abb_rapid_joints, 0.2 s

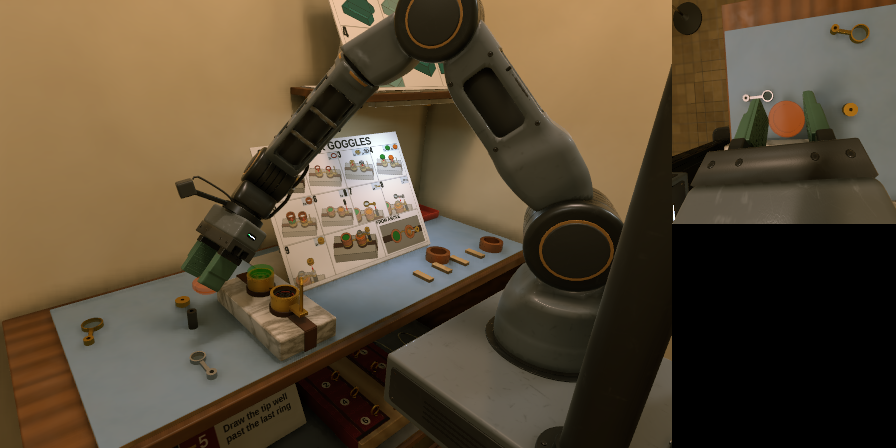R joints -27 32 107 66 44 61, 447 333 975, -5 69 -72, 100 8 1, 45. Torso joints 528. Base. Camera -129 553 1291, 71 -60 -36, -64 -77 3
MoveAbsJ [-27.2,31.8,106.7,66.3,43.8,61.3], vmax, fine, tool0;
g_MoveTo 44.7;
Set_torso [528.0];
Set_base [0.0,0.0,0.0];

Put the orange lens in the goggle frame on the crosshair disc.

MoveAbsJ [-22.6,22.2,119.6,69.3,42.2,58.1], vmax, fine, tool0;
g_MoveTo 39.9;
Set_base [0.1,0.0,0.0];
